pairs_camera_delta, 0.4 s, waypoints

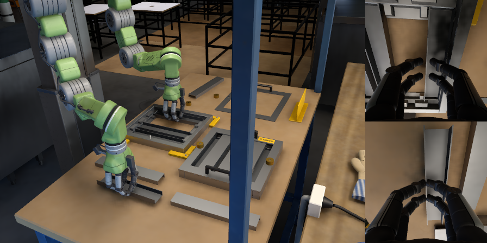R -179 207 1037, 6 87 50, 48 -46 75, 0, tips 18 -5 146, 18 6 146, -18 6 145, -18 -5 146. L -32 -22 1422, 5 86 51, 44 -47 76, 12, tips 18 14 146, 18 -14 146, -18 -14 146, -18 14 146. Base. Camera 709, -5 -87 -49

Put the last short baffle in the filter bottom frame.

R: position x=+14 y=-60 z=+27 rotation rx=+0.1 ry=+0.0 rz=+0.0 thumb thumb_x=+0 thumb_y=+26 thumb_z=-16 index index_x=+0 index_y=-37 index_z=-26 middle middle_x=+0 middle_y=-34 middle_z=-24 ring ring_x=+0 ring_y=+34 ring_z=-24 | L: position x=+7 y=-48 z=-6 rotation rx=-2.3 ry=-3.0 rz=-4.0 grip=+19 thumb thumb_x=+0 thumb_y=+12 thumb_z=+0 index index_x=+0 index_y=-12 index_z=+0 middle middle_x=+0 middle_y=-12 middle_z=+0 ring ring_x=+0 ring_y=+12 ring_z=+0 | base forward=+0 left=+0 turn_left=+0.0
